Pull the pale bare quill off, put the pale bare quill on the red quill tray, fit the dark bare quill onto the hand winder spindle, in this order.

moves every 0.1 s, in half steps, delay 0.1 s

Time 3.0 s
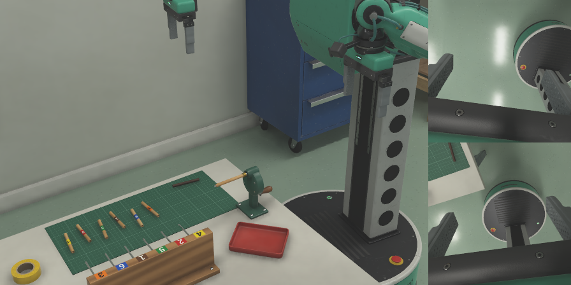C530 R473647631501600500460500592110e470603723 L576655551500600501460499592110e659641542

R501498502 L501498502
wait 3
L500500502502498500500
L500502500
L500504500501496502500
L498504500501496502500e502510500
L499506498504496501500e496512499
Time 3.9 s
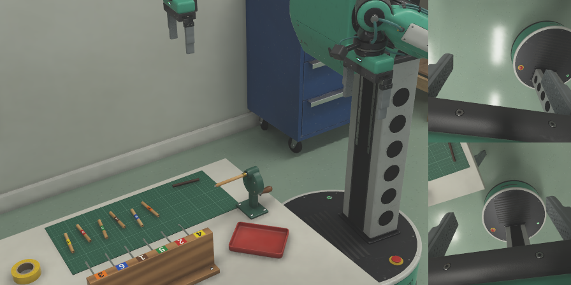C530 R473647631501600500460500592110e470603723 L575656551499600502458498591110e659642542

L499508498504496501500e498512500
L497510497503496503500e498512501
L497510497505494503500e496514501
L495510497505494503500e500516500
L495514497505494503500e496514501
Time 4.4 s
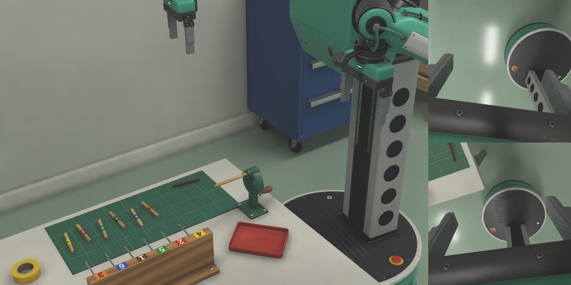C530 R473647631501600500460500592110e470603723 L574659549497600507454493588110e659646543

L491514496507494504500e494516500
L490514498507494504500e492516500
L490518498507494504500e492520500
L486520497507494504500e494520499
L484520498509494504500e488522499
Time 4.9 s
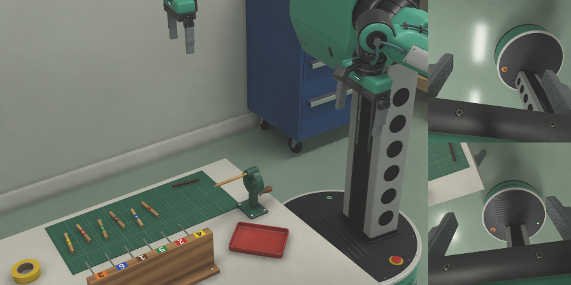C530 R473647631501600500460500592110e470603723 L571664547493599513449485585110e658651543

L482520499510494502500e486524497
L479520501509494504500e482524498
R501500504 L477524502509496504500e486522497
L474524504509496504500e478524497
L472524505510496502500e479524495
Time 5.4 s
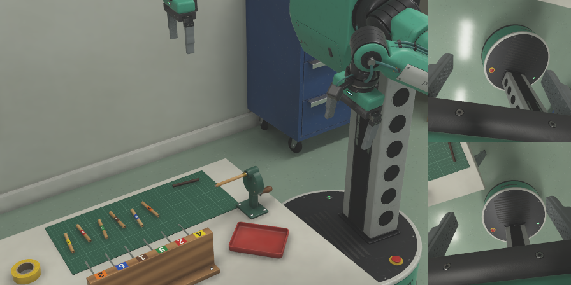C530 R473647631501600500460500592110e470603723 L565671547490597522446476581110e654658542

L467522506509498504500e472526495
L465524510507498504500e473522493
L462524511508498502500e467522492
L460524512508498502500e465520491
L457520514508500502500e459522492
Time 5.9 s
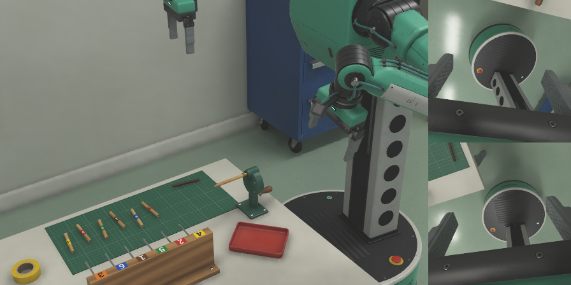C530 R473647631501600500460500592110e470603723 L554678549487595530445468577110e647664540

L455520515508502502500e459520492
L452518519506502501500e455516491
L450516518504502501500
L451514521504502501500e453510490
L451514523504504501500e453508490
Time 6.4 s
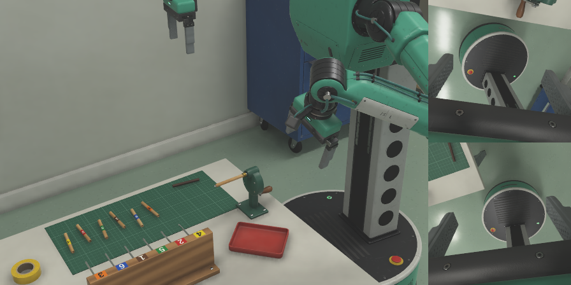C530 R473647631501600500460500592110e470603723 L542683552488593534446465577110e635668538

L451512523e451502490
L451508521500504500500e449498489
L451506521498504500500e449494489
L451504521496504499500e449490489
L453504521496504499500e449488491
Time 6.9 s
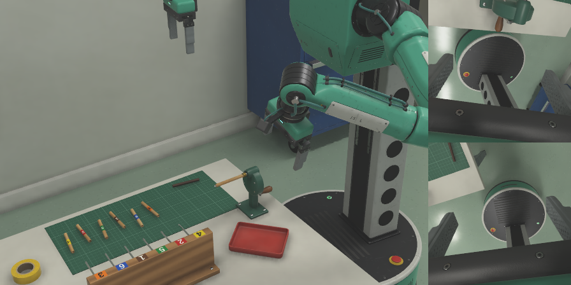C530 R473647631501600500460500592110e470603723 L529686557490593534449466579110e622666535

L456502520494504499500e449484491
L458500518494504499500e451480492
L461498515492504498500e452476492
L462498513492504498500e454474493
L466496510490502498500e458472494
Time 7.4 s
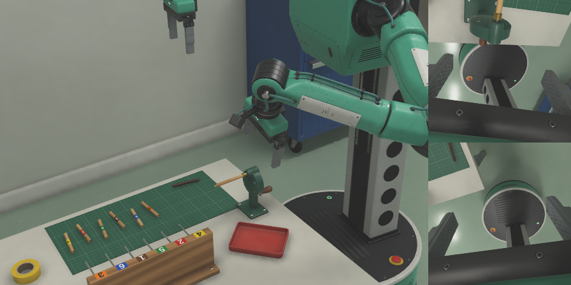C530 R473647631501600500460500592110e470603723 L518687561494595529451472582110e609660533

L469496507490502498500e462472495
L470494505490502499500e460466496
L472494503488502499500e462464496
L477492500488500497500e466464497
L480492497488500497500e469466498
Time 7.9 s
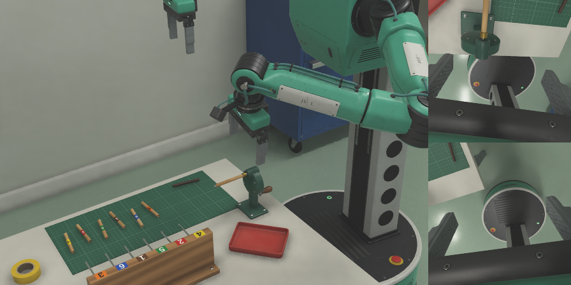C530 R473647631501600500460500592110e470603723 L510686561497598520451481585110e601651532

L481492495488500499500e471464499
L483492496488500499500e475470500
L485490492490498498500e477470500
L488490491490498498500e479468501
L490490491490498499500e481470501
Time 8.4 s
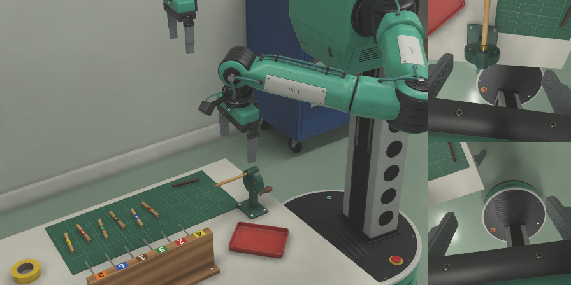C530 R473647631501600500460500592110e470603723 L505685559499599511450490586110e595642531

L490490491490498499500e483474502
L492492492492498500500e487476501
L494492492492500500500e487476501
L496492493492500498500e487484501
L498490493494498499500e491484504
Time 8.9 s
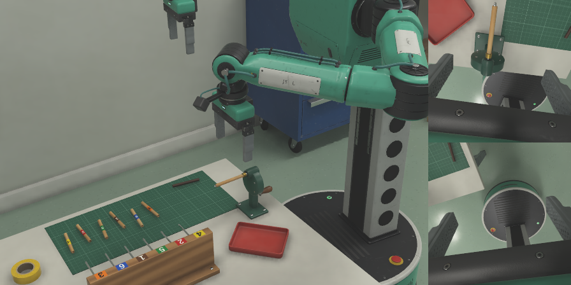C530 R473647631501600500460500592110e470603723 L503683556500600503449497586110e593636532

L499492496496498501500e491488502
L499494496496500501500e496492501
Re501502496 Le493494502
hold
hold
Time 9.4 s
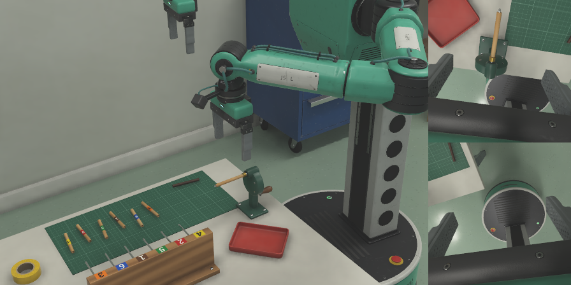C530 R473647631501600500460500592110e470602723 L503682555500600500449500586110e592634532

L501496502
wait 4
L501496504
L503496505
hold
hold
L500506502500498500460
